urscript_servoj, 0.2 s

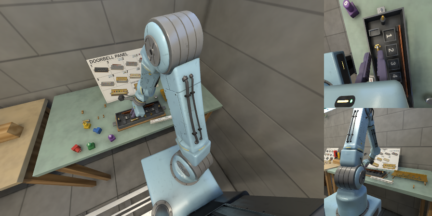R joints -16 20 -6 131 49 48 36, 416 180 91, -1 56 -83, 100 1 0, 16. Torso joints 473. Base. Camera 9 156 613, 57 -23 -79, -38 -93 0
servoj([-0.2833, 0.3456, -0.0991, 2.2880, 0.8633, 0.8323, 0.6201])
rq_move(197)
set_torso([0.473])
set_base([0.000, 0.000, 0.0000])

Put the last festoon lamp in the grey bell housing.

servoj([-0.2858, 0.3431, -0.0993, 2.2857, 0.8596, 0.8338, 0.6263])
